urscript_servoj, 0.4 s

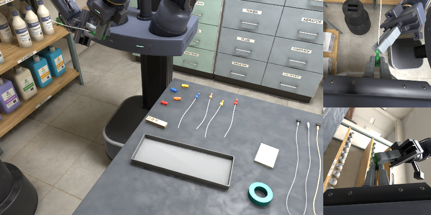R joints 3 52 15 129 -42 -80 37, 464 42 1044, 65 72 23, -51 20 84, 8. L joints -17 27 -9 89 14 66 86, 473 77 1051, -6 -47 -88, -99 13 0, 11. Torso joints 517. Camera 1110 507 1399, -71 -27 -65, -35 94 0
servoj([0.0497, 0.9111, 0.2668, 2.2512, -0.7290, -1.3967, 0.6421]) # right
rq_move(237) # right
servoj([-0.2926, 0.4776, -0.1503, 1.5602, 0.2389, 1.1583, 1.5028]) # left
rq_move(229) # left
set_torso([0.517])

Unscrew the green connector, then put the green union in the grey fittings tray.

servoj([0.0213, 1.0942, 0.0502, 1.8769, -1.3037, -1.6835, 0.2725]) # right
rq_move(255) # right
servoj([-0.2905, 0.4804, -0.1501, 1.5577, 0.2395, 1.1586, 1.5010]) # left
rq_move(255) # left
